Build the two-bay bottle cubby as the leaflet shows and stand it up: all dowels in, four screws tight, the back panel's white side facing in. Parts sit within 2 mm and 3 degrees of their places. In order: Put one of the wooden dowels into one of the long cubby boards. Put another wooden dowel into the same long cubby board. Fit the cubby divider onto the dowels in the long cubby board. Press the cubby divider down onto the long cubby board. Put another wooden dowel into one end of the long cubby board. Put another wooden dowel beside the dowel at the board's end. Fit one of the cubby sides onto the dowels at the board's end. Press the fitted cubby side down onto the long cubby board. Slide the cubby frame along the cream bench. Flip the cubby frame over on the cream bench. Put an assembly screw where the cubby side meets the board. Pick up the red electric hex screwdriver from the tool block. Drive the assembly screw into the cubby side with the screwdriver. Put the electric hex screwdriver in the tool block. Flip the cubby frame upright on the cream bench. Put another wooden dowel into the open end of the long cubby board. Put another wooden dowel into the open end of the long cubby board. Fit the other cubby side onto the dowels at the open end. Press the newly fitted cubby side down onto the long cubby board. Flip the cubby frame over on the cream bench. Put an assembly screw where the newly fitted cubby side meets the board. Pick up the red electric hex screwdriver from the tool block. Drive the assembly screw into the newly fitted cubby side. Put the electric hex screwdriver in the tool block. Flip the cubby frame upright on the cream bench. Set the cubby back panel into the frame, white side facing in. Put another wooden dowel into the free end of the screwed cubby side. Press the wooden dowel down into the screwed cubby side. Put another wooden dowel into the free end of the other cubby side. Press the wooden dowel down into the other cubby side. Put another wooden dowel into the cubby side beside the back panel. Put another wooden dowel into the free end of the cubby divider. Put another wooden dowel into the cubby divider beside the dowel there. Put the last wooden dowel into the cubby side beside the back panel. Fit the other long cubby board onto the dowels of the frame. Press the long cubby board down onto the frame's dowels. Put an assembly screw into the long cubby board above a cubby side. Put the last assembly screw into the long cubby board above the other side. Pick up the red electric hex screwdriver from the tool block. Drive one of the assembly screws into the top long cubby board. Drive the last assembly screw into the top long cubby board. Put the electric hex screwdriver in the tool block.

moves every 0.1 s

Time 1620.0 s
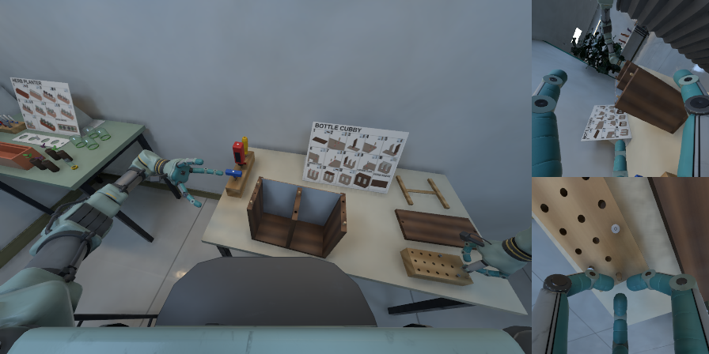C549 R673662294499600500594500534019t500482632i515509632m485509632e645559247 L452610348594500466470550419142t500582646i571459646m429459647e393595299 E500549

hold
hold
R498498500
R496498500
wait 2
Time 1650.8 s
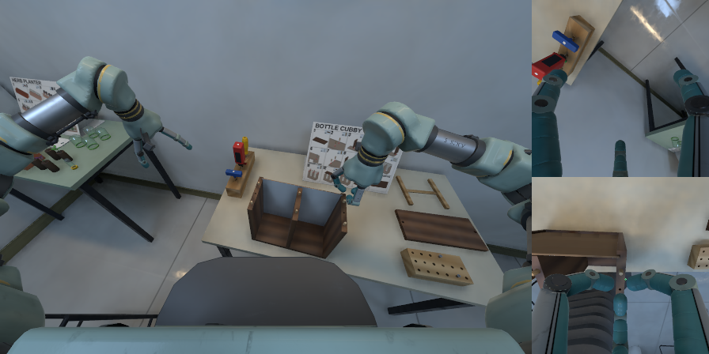C549 R564609331500600501573500432019t500482632i515509632m485509632e624558296 L417593371501595530446526420142t500582646i571459646m429459647e376553297 E500549

L499499499
hold
hold
Le502504502
L500498499500500501500e505512505
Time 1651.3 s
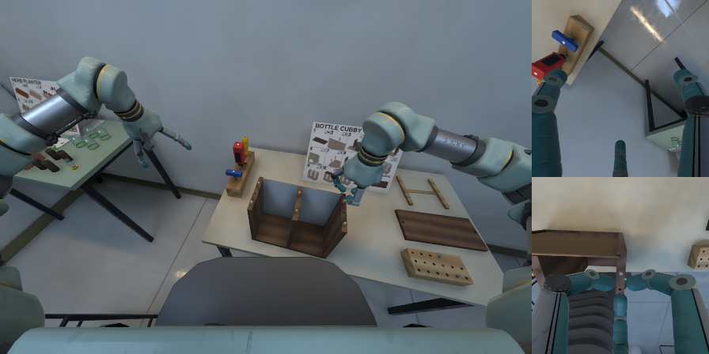C549 R564609331500600501573500432019t500482632i515509632m485509632e624558296 L416593371501595530446526420142t500582646i571459646m429459647e376554297 E500549

Le507520506
Le510525509
Le510527507
Le511526508
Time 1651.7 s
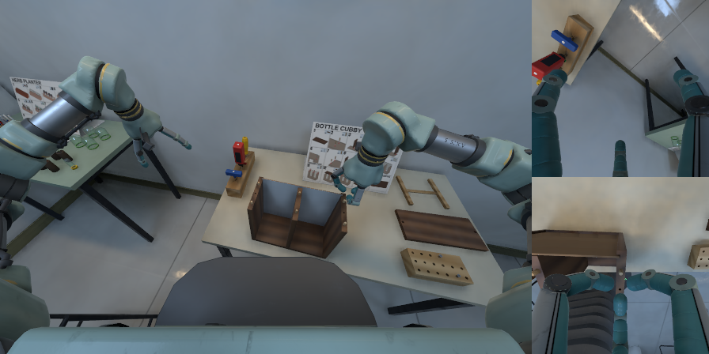C549 R564608331500600501573500432019t500482632i515509632m485509632e624558296 L416593371500595530446525420142t500582646i571459646m429459647e378560299 E500549

Le512525508
Le513525508
Le512522507
hold
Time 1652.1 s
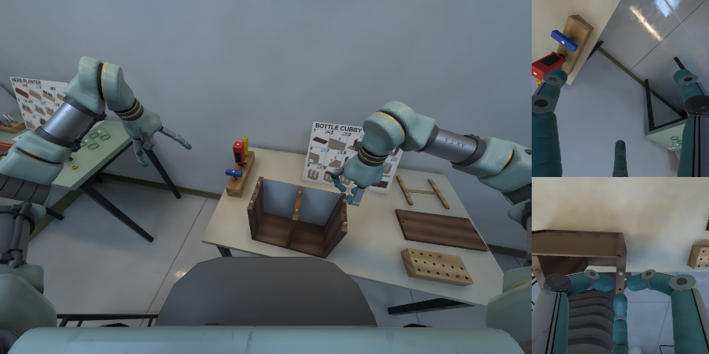C549 R564608331500600501573500432019t500482632i515509632m485509632e624558296 L416593371500595530446525420142t500582646i571459646m429459647e381567301 E500549

hold
hold
hold
hold
Rt500494504i505503504m495503504
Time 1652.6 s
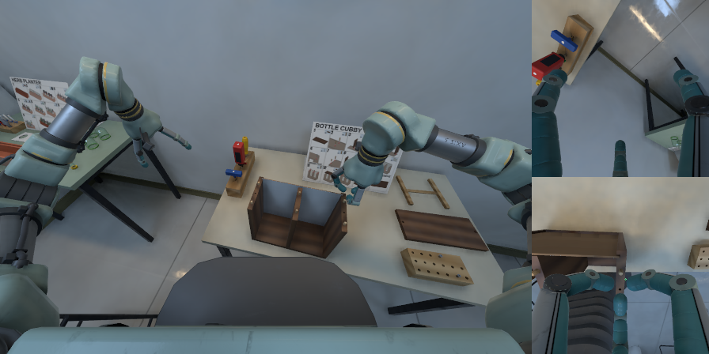C549 R564608331500600501573500432019t500482632i515509632m485509632e624558296 L416593371500595530446525420142t500582646i571459646m429459647e382569301 E500549

Rt500471512i524514513m475514513
Rt500438509i555532511m445532511
Rt500424494i568539496m432539496
Rt500437483i557533484m443533484
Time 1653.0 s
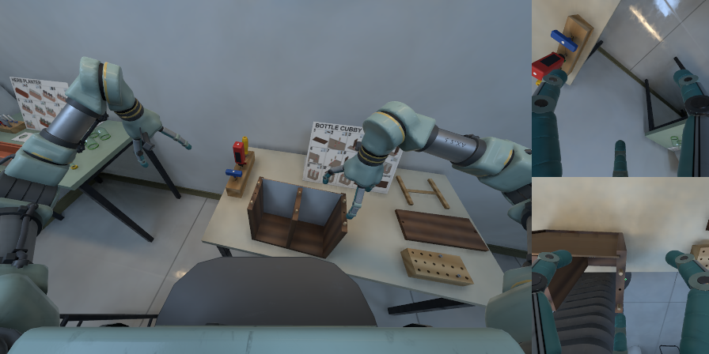C549 R564608331500600501573500432142t500413640i574542643m426542643e624558296 L416593371500595530446525420142t500582646i571459646m429459647e382569301 E500549

Ri533519482m467519482
hold
Rt500497497
hold
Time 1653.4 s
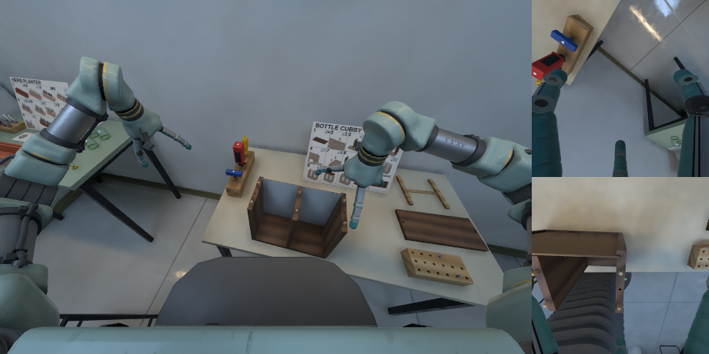C549 R564608331500600501573500432142t500391627i595555629m405555629e624558296 L416593371500595530446525420142t500582646i571459646m429459647e382569301 E500549

B499496501
B496487503
B493474506
B489460509
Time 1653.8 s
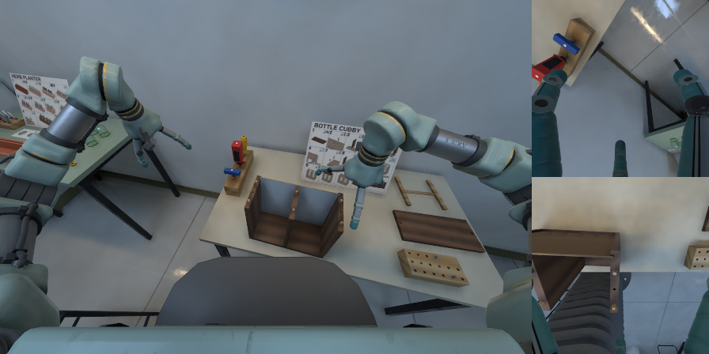C549 R565608331501600500573500432142t500391627i595555629m405555629e625558295 L417594371501595530446526420142t500582646i571459646m429459647e383569301 E500549

B487449511
B484442512
B484439513
B483438513
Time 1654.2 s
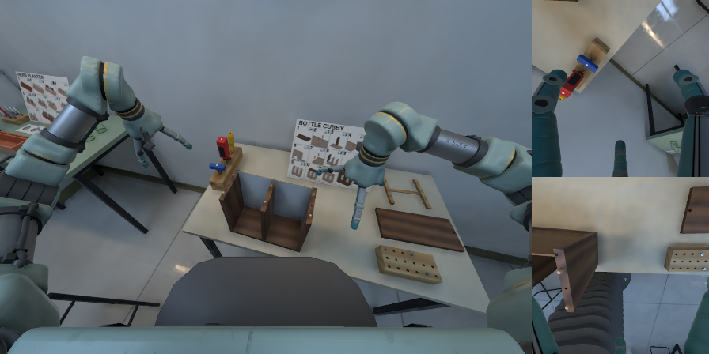C549 R564608331500600501573501432142t500391627i595555629m405555629e621558296 L416592371500595530446525420142t500582646i571459646m429459647e379569303 E500549

B485441513
L497501500 B486447512
B489457510
B491468507
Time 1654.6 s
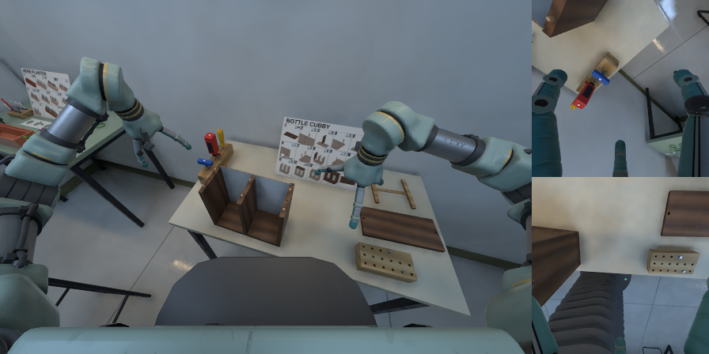C549 R563609331500600501573501432142t500391627i595555629m405555629e620558297 L416592372500595530446525420142t500582646i571459646m429459647e379569302 E500549

B495481504
hold
hold
hold
